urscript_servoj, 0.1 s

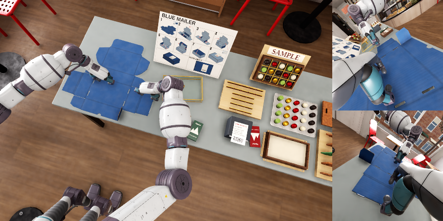R joints 63 36 -46 70 93 -75 -71, 755 -212 836, -1 8 -100, 6 99 8, 26, tips 24 26 133, 25 90 135, 9 54 93. L joints 68 24 -54 66 86 -71 -66, 775 63 818, 0 -2 -100, 0 100 -2, 26, tips 24 -26 134, 24 -90 136, 9 -54 93. Torso joints 519. Base. Camera 376 -411 1936, 29 6 -96, 29 -96 2
servoj([1.1014, 0.6341, -0.8027, 1.2282, 1.6210, -1.3072, -1.2447]) # right
rq_move(200) # right
set_thumb([0.024, 0.026, 0.133]) # right
set_index([0.025, 0.090, 0.135]) # right
set_middle([0.009, 0.054, 0.093]) # right
servoj([1.1920, 0.4261, -0.9483, 1.1526, 1.5009, -1.2441, -1.1458]) # left
rq_move(200) # left
set_thumb([0.024, -0.026, 0.134]) # left
set_index([0.024, -0.090, 0.136]) # left
set_middle([0.009, -0.054, 0.093]) # left
set_torso([0.519])
set_base([0.000, 0.000, 0.0000])

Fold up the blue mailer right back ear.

servoj([1.1519, 0.5599, -0.8184, 1.1217, 1.6062, -1.3238, -1.2826]) # right
rq_move(201) # right
set_middle([0.009, 0.054, 0.092]) # right
servoj([1.2574, 0.3409, -0.9348, 0.9212, 1.5194, -1.2698, -1.2795]) # left
rq_move(199) # left
set_thumb([0.024, -0.025, 0.133]) # left
set_index([0.025, -0.091, 0.136]) # left
